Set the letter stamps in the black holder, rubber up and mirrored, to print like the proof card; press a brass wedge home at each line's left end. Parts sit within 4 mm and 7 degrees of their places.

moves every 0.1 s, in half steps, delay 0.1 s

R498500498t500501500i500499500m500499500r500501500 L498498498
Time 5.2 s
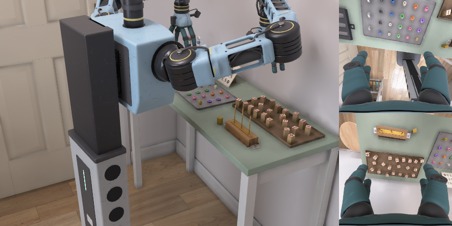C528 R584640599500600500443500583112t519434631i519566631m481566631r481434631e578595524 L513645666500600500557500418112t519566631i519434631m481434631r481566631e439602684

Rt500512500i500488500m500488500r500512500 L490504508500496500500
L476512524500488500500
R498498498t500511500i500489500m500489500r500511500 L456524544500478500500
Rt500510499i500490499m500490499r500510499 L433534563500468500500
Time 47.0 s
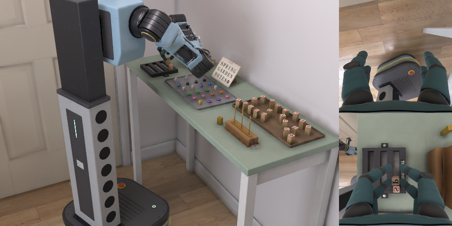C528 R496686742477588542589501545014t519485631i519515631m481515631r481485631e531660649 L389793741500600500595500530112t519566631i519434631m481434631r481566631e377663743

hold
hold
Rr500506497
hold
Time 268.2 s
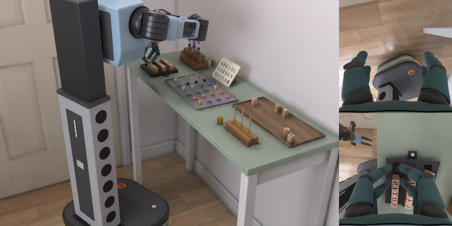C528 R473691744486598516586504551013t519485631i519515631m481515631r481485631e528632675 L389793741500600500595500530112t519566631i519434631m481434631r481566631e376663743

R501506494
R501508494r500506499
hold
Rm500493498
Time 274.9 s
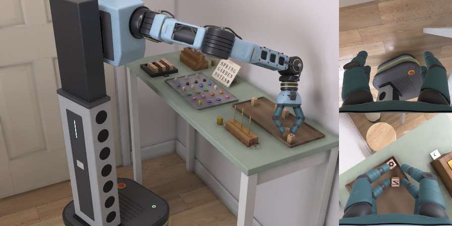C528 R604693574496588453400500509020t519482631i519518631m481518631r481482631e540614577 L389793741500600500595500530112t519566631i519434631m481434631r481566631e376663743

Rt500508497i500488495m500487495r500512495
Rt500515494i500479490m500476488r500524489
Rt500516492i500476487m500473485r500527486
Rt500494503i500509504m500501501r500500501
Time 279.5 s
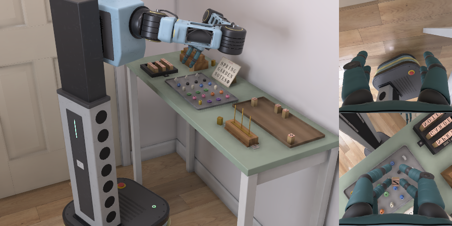C528 R519674694455589508523503597014t519485631i519515631m481515631r481485631e556623611 L389793741500600500595500530112t519566631i519434631m481434631r481566631e376663743

R402498642504562501500
R400498642504562501500
R402498641504560501500r500505498
R402498641504562501500e457502640
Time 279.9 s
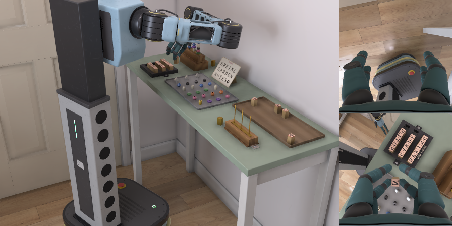C528 R502674719461589523555503583014t519485631i519515631m481515631r481485631e555625633 L389793741500600500595500530112t519566631i519434631m481434631r481566631e376663743

R402502641504562501500e443496641
R405510635504560501500e430496636
R415528619504552499500
R433548594504542499500m500495499
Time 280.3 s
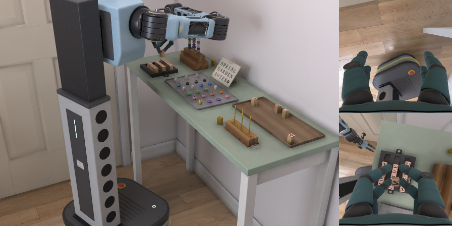C528 R487675743471589535581503559014t519485631i519515631m481515631r481485631e546625657 L389793741500600500595500530112t519566631i519434631m481434631r481566631e376663743

R457560556504528499500
R480558526r500506498
R495540505
hold
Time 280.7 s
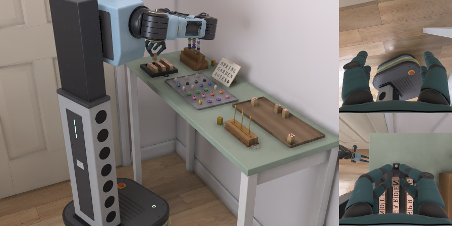C528 R480685753477589540589502546014t519485631i519515631m481515631r481485631e537629669 L389793741500600500595500530112t519566631i519434631m481434631r481566631e376663743

R498504498502500500500
R498500498
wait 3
R501500496m500494498
R503500495
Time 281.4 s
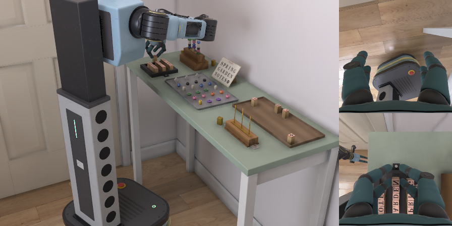C528 R480686753477588541589502546014t519485631i519515631m481515631r481485631e536631668 L389793741500600500595500530112t519566631i519434631m481434631r481566631e376663743

hold
hold
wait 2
R501504496500502498500
R501510496502504498500
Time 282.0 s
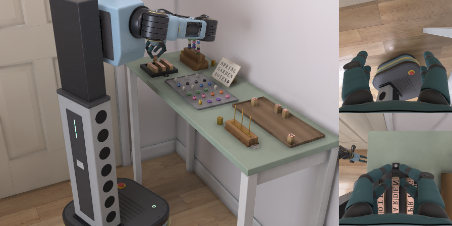C528 R480686753477588541589502546014t519485631i519515631m481515631r481485631e537631668 L389793741500600500595500530112t519566631i519434631m481434631r481566631e376663743

R501516494502504498500
R501516496
R503514495500502498500
R503512495
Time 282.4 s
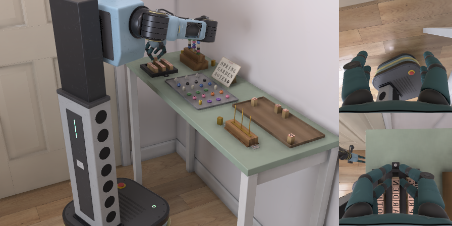C528 R480689753478588542590501544014t519485631i519515631m481515631r481485631e537632668 L389793741500600500595500530112t519566631i519434631m481434631r481566631e376663743

R502508492m500494497
R502506492
R501506494
R501508496m500494498
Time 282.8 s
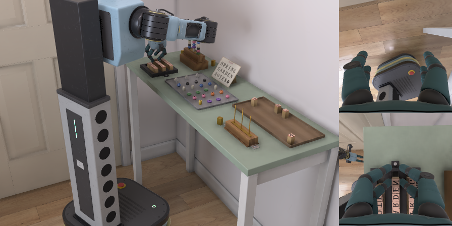C528 R480691752479588542590500544014t519485631i519515631m481515631r481485631e537633667 L389793741500600500595500530112t519566631i519434631m481434631r481566631e376663743

hold
hold
hold
hold
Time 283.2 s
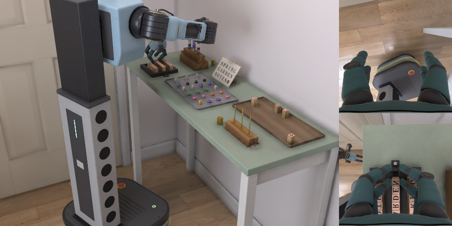C528 R481692752479588542590500544014t519485631i519515631m481515631r481485631e537633667 L389793741500600500595500530112t519566631i519434631m481434631r481566631e376663743

hold
Rt500498500i500502500m500496499r500504498
hold
Rt500495500i500505500m500500499r500499499
Rm500501499
Ri500503500r500498499
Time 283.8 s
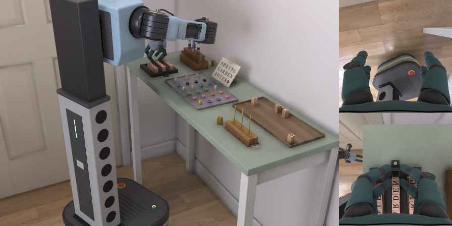C528 R481692752479588542590500544020t519482631i519518631m481516631r481484631e537633667 L389793741500600500595500530112t519566631i519434631m481434631r481566631e376663743

Rm500502499r500498499
Rm500503500r500498500
Rm500503501r500498501
R500486498r500498501
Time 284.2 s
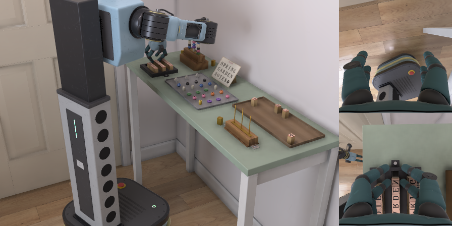C528 R481692752479588542590500544024t519480631i519520631m481518630r481482630e537633667 L389793741500600500595500530112t519566631i519434631m481434631r481566631e376663743

R501466496e508478500
R514444483
R536434457498500500500
R563440426496498499500
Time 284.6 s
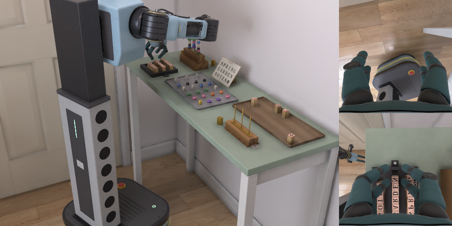C528 R482686751479588542590500544024t519480631i519520631m481520631r481480631e538630667 L389793741500600500595500530112t519566631i519434631m481434631r481566631e376663743

R587458398494498499500e570472403
R601478383494498499500e571476378
R605490373494498499500
R604498371493498496500
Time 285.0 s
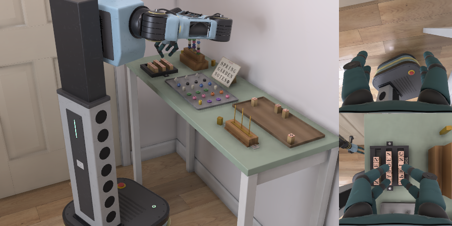C528 R496679734480589540590500544024t519480631i519520631m481520631r481480631e549626652 L389793741500600500595500530112t519566631i519434631m481434631r481566631e376663743

R604500369493498496500
R602502369493498496500
R602502367492496498500e503478343
R601502366492496498500e488470346
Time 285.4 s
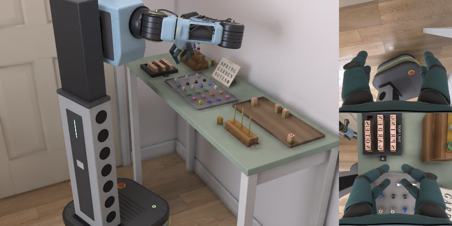C528 R514679712481591538589500545024t519480631i519520631m481520631r481480631e556623626 L389793741500600500595500530112t519566631i519434631m481434631r481566631e376663743

R601500366493496496500
R597502365493498496500
R597502365493498496500
R595502363491498496500
